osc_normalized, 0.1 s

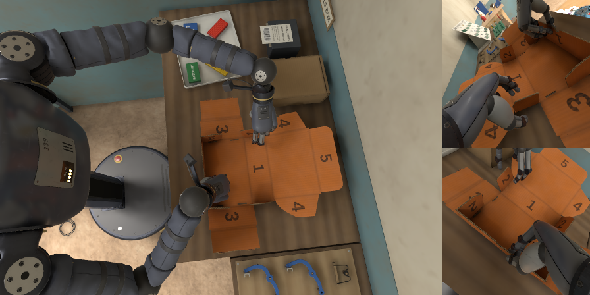R 447 -62 61, -33 16 -93, 94 19 -29, 0, tips 17 28 123, 22 41 122, 6 41 122, -10 43 56, -22 42 51. L 621 90 73, 1 -3 -100, 1 100 -3, 52, tips 15 -13 124, 24 -80 125, 6 -80 125, -10 -40 66, -21 -40 60. Base. Camera 474 -149 902, 3 23 -97, 99 -12 0

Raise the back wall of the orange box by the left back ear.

[0.000, 0.000, 0.000, 0.000, 0.000, 0.000, 1.00, 0.000, 0.000, 0.000, 0.000, 0.000, 0.000, 0.000, 0.000, 0.000, 0.000, 0.000, 0.000, 0.000, 0.000, 0.000, 0.000, 0.001, -0.005, 0.000, 0.000, 0.000, 0.32, 0.000, -0.014, 0.002, 0.000, 0.023, 0.000, 0.000, 0.022, 0.000, 0.000, 0.000, 0.000, 0.000, 0.000, 0.000, 0.000, 0.000, 0.000]
